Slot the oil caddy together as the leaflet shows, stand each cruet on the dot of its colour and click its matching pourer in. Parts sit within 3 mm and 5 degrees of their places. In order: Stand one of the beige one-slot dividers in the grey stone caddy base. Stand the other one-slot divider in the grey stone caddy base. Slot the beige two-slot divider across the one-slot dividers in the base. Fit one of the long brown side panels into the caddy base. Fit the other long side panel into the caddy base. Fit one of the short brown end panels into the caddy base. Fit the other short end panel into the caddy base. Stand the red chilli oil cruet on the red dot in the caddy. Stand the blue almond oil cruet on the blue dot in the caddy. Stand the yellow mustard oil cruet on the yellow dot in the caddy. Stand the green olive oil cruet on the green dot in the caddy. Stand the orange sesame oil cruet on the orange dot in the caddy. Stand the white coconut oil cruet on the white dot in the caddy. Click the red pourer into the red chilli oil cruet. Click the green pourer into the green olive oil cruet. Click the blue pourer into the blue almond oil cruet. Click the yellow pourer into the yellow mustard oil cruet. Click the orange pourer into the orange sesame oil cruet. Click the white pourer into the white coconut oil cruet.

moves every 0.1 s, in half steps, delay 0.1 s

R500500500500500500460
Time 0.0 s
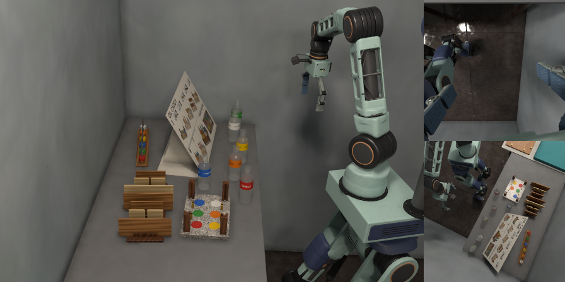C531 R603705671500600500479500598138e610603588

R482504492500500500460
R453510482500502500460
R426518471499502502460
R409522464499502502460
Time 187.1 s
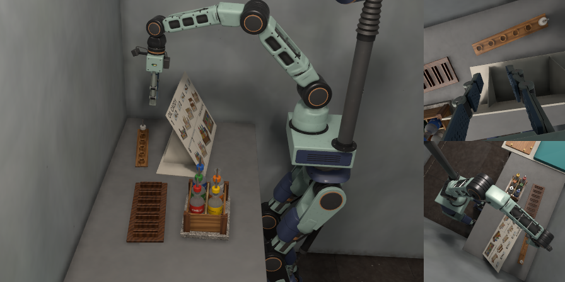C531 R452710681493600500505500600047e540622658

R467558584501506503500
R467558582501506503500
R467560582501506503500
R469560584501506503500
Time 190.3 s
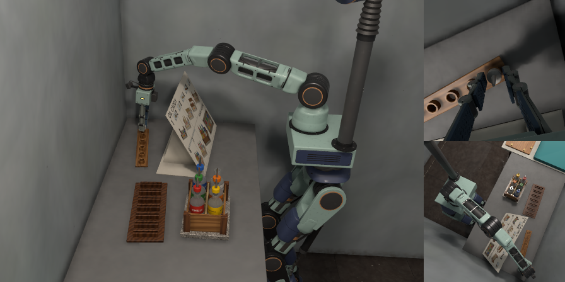C531 R436766728490600502517499598027e517670688

hold
hold
hold
hold
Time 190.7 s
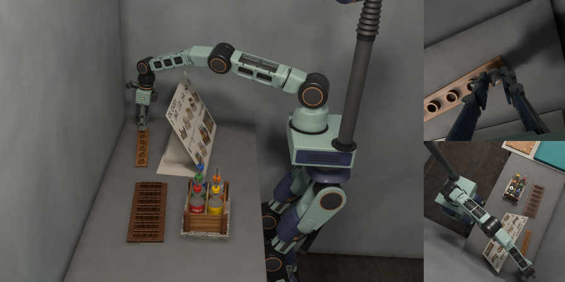C531 R436766728490600502517499598024e517670688

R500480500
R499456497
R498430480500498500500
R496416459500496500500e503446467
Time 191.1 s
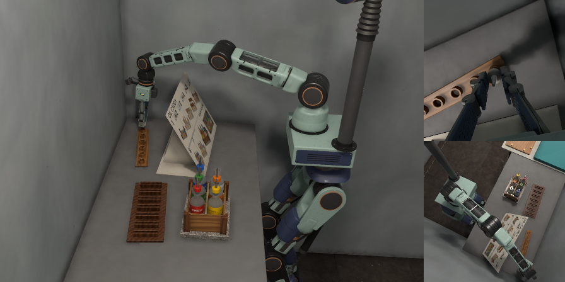C531 R435759728490599502517499598024e518668688

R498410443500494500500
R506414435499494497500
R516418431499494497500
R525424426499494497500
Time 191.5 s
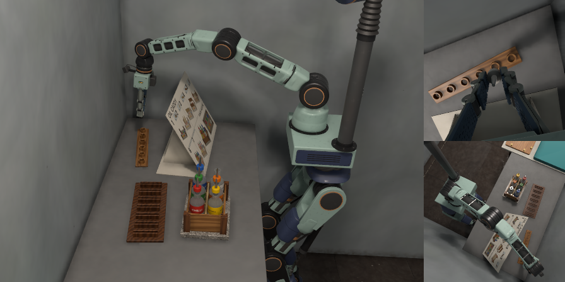C531 R436740715490599502513500599016e520653679

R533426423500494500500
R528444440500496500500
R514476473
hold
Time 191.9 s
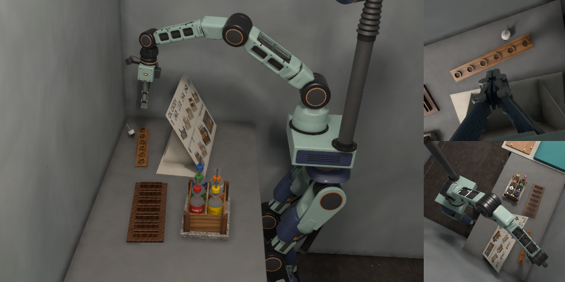C531 R441726701489599502510499600000e528636668

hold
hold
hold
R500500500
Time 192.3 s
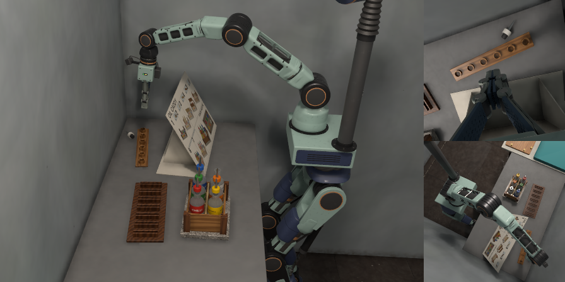C531 R441727701490599501510500600000e528636668

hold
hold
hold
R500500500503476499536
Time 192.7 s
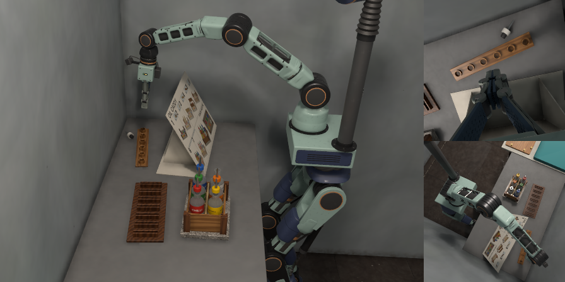C531 R441727701490599501510500600000e528636668

R500500500506448501500
R499500502508426501500
R502500501509410499500
R500500500510400498500
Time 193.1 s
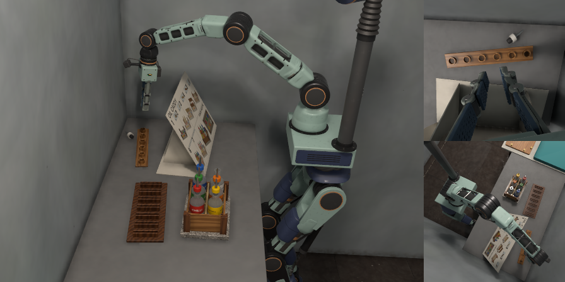C531 R441727701489599502466495594032e529635670

R500500500512396498500
R500500500512392498500
R500498500512394498500
R499500502509396499500
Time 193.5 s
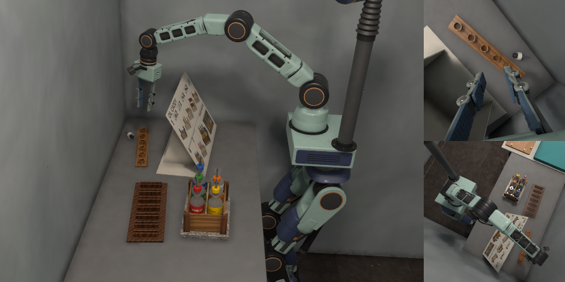C531 R441727701490599502409490541036e530635675

R500500500509402499500
R500500500509416499500
R497504501509432499500
R483522515511458500500e487518501
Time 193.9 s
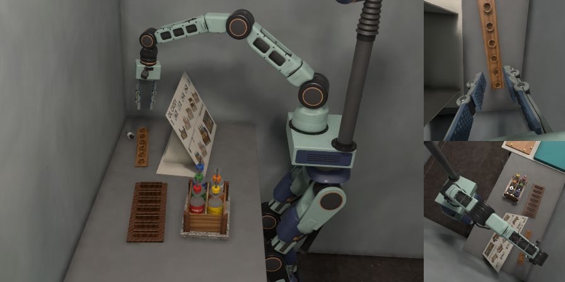C531 R441727701490599502404491472036e531634680

R467544527514478504500e474536495
R457560536517486505500e467548495
R452566542519486506500
R452568542521484507500
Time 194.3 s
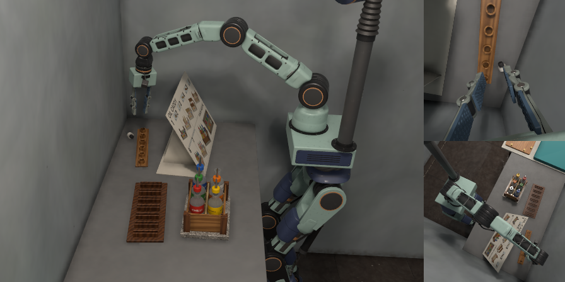C531 R434737707487599511411493454036e526642680

R453572539521484507500
R461568531518488508500
R473562523515490506500
R486548513509494504500
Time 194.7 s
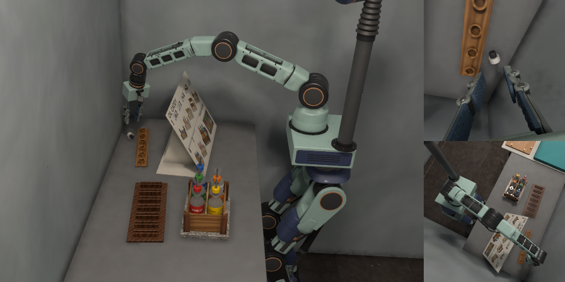C531 R425752715481596523417497444036e519655679

R494532504
R497516501501500503500
hold
hold
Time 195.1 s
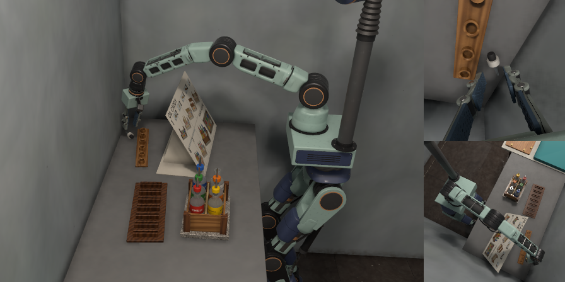C531 R424758716480595525418498442036e517660679

hold
R496522500
R491542501
R492548499
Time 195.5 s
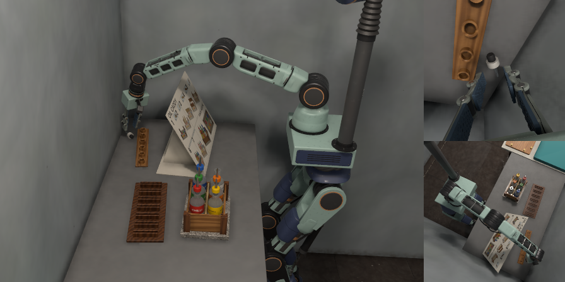C531 R423761716480595525418497442036e517661679

R496540500
R500532500
R500524500
R500512500
